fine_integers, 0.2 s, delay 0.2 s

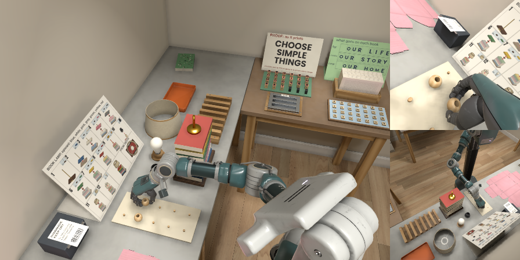R 630 -228 27, -1 1 -100, 82 57 0, 24, tips 15 27 124, 24 64 125, 6 66 125, -10 40 61, -21 40 55. Base. Camera 103 239 1054, 38 -61 -69, -85 -52 -1
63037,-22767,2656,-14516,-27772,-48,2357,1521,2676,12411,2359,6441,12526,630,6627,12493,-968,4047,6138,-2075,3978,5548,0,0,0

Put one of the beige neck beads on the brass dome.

63046,-22844,2827,-14501,-27796,-70,833,1613,3599,12217,2272,5964,12413,559,5998,12248,-966,4091,5810,-2106,4049,5257,-5,-7,0
